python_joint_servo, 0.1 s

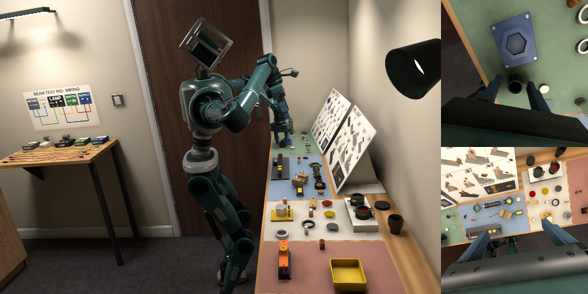R joints 101 74 -65 127 -80 109 -118, 355 -308 362, 28 -4 -96, -14 -99 0, 110. L joints 83 55 -112 109 -104 65 -72, 404 253 28, 0 0 -100, 77 -64 0, 54. Torso joints 440. Base. Camera 147 -1628 723, -5 94 -34, 99 1 -14
right.servo_j([1.770, 1.292, -1.134, 2.225, -1.392, 1.900, -2.059])
right.gripper.move(0.110)
left.servo_j([1.457, 0.952, -1.961, 1.896, -1.810, 1.140, -1.252])
left.gripper.move(0.054)
torso.move(0.440)
base.move(0.000, 0.000, 0.000)

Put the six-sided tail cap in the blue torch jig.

left.servo_j([1.442, 0.946, -1.964, 1.884, -1.820, 1.126, -1.252])
